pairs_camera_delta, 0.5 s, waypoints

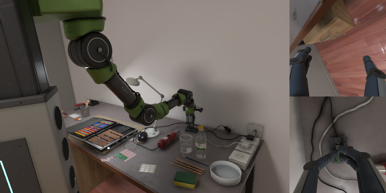R 309 191 1198, 15 96 22, -53 27 -80, 3, tips 0 -10 144, 12 10 146, -12 10 146. L -757 293 1275, -3 72 69, 24 68 -70, 126, tips 0 75 145, 12 -74 147, -12 -74 147. Camera 1252, -9 -96 -28

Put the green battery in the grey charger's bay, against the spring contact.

R: position x=-4 y=-7 z=-4 rotation rx=-6.1 ry=-5.4 rz=-8.6 grip=-3 thumb thumb_x=+0 thumb_y=+2 thumb_z=-1 index index_x=+0 index_y=-3 index_z=-1 middle middle_x=+0 middle_y=-2 middle_z=-1 | L: position x=+0 y=+0 z=+0 rotation rx=+0.1 ry=+0.0 rz=+0.0
